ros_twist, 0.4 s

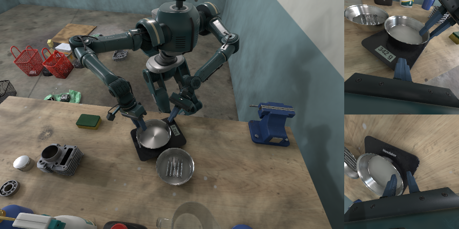R 378 -491 50, 33 13 -94, -89 -30 -35, 27. L 414 -350 33, 22 -82 -53, -96 -26 1, 0. Camera 777 -659 664, -47 41 -78, 62 78 4

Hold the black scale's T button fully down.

right_twist: {linear: {x: -0.026, y: -0.005, z: 0.088}, angular: {x: 0.01, y: 0.00, z: 0.00}}
right_gripper: {position: 0.028}
left_twist: {linear: {x: 0.001, y: 0.000, z: 0.001}, angular: {x: 0.00, y: 0.00, z: 0.00}}
left_gripper: {position: 0.000}
